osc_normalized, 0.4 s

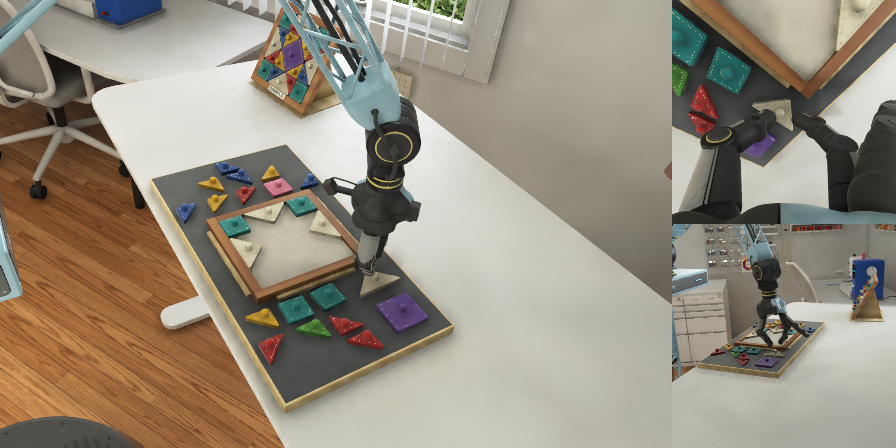R 723 -140 84, 5 4 -100, 78 62 7, 20, tips 0 -23 176, 30 122 160, 0 21 178, -30 122 160. Base. Camera 229 -751 822, 42 63 -65, 87 -49 8

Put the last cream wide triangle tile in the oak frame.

[0.010, -0.054, -0.056, 0.003, 0.005, 0.040, 0.73, 0.000, 0.000, 0.000, 0.000, 0.005, -0.006, 0.000, 0.000, 0.000, 0.000, 0.005, -0.006, 0.000, 0.000, 0.000]
